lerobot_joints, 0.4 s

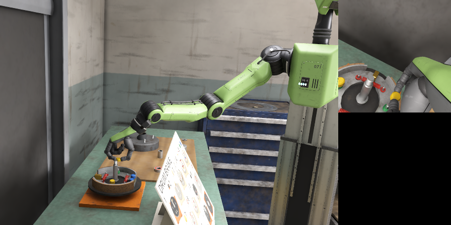R joints 43 28 49 -62 47, 654 -500 928, 13 6 -99, 53 -85 2, 5, tips 17 32 106, 18 60 108, 7 44 69, -10 41 61. Torso joints 778. Base. Camera 1452 288 1380, -79 -57 -22, -59 80 6
{"j1.pos": 42.5, "j2.pos": 28.4, "j3.pos": 49.1, "j4.pos": -61.6, "j5.pos": 46.8, "grip.pos": 5, "thumb_x.pos": 17.4, "thumb_y.pos": 31.7, "thumb_z.pos": 106.3, "index_x.pos": 18.0, "index_y.pos": 60.4, "index_z.pos": 107.8, "middle_x.pos": 6.8, "middle_y.pos": 43.5, "middle_z.pos": 69.1, "ring_x.pos": -9.9, "ring_y.pos": 41.1, "ring_z.pos": 61.1, "t1.pos": 777.6, "forward.pos": 0.0, "left.pos": 0.0, "turn_left.pos": 0.0}

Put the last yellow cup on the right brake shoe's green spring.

{"j1.pos": 42.4, "j2.pos": 27.8, "j3.pos": 44.4, "j4.pos": -56.3, "j5.pos": 45.9, "grip.pos": 3, "thumb_x.pos": 17.3, "thumb_y.pos": 33.0, "thumb_z.pos": 105.4, "index_x.pos": 18.3, "index_y.pos": 57.3, "index_z.pos": 106.3, "middle_x.pos": 6.7, "middle_y.pos": 43.6, "middle_z.pos": 69.8, "ring_x.pos": -9.9, "ring_y.pos": 41.2, "ring_z.pos": 61.6, "t1.pos": 777.6, "forward.pos": 0.0, "left.pos": 0.0, "turn_left.pos": 0.0}
